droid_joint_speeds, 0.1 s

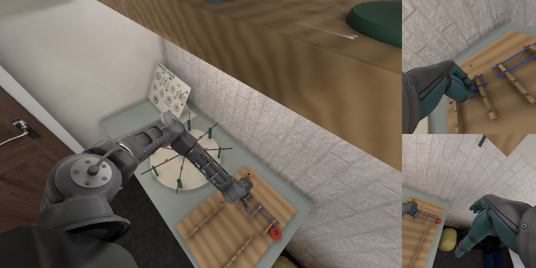R joints 111 36 -80 135 -99 99 -83, 362 -49 1300, 0 0 -100, 100 0 0, 96, tips 15 -12 123, 21 106 124, 4 106 125, -13 107 122. L joints 50 48 -97 96 13 -59 101, 498 247 811, 0 0 -100, -94 -33 0, 0, tips 15 -37 124, 24 -52 126, 6 -53 125, -10 -40 61. Torso joints 483. Base. Camera 190 70 1641, 25 58 -78, 92 -40 0

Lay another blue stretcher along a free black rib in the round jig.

[0.00, 0.00, 0.00, 0.00, 0.00, 0.00, 0.00, 0.00, 0.000, 0.000, 0.000, 0.000, 0.000, 0.000, 0.000, 0.000, 0.000, 0.000, 0.000, 0.000, 0.03, 0.06, 0.02, 0.10, 0.04, -0.05, -0.04, 1.00, 0.000, 0.000, 0.000, 0.000, 0.000, 0.000, 0.000, 0.000, 0.000, 0.000, 0.000, 0.000, 0.000, 0.000, 0.000, 0.00]
